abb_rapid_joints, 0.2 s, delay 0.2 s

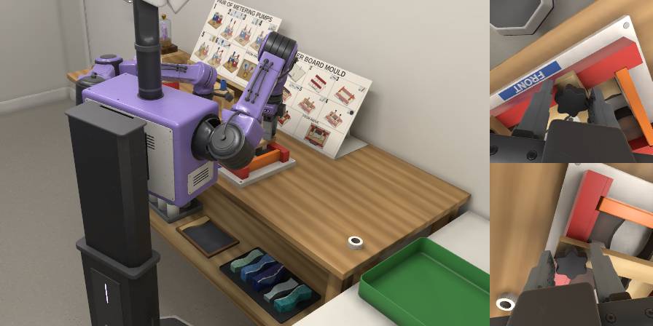R joints 133 -1 26 85 -6 -62 128, 542 -82 90, 0 0 -100, -98 -22 0, 44. L joints 82 43 98 120 -55 -116 -122, 405 103 89, 0 0 -100, 85 53 0, 44. Torso joints 747. Base. Camera -906 -912 958, 72 46 -51, 56 -83 4
T_ROB_R: MoveAbsJ [133.0,-1.0,25.9,85.5,-6.2,-61.7,127.6], vmax, fine, tool0;
T_ROB_R: g_MoveTo 43.7;
T_ROB_L: MoveAbsJ [81.7,42.7,97.7,120.2,-55.4,-116.4,-121.8], vmax, fine, tool0;
T_ROB_L: g_MoveTo 43.7;
Set_torso [746.8];
Set_base [0.0,0.0,0.0];

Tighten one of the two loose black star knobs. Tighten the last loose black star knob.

T_ROB_R: MoveAbsJ [126.7,9.1,37.9,85.3,-23.0,-68.8,81.1], vmax, fine, tool0;
T_ROB_L: MoveAbsJ [91.2,43.3,88.3,120.5,-55.3,-107.8,-66.3], vmax, fine, tool0;
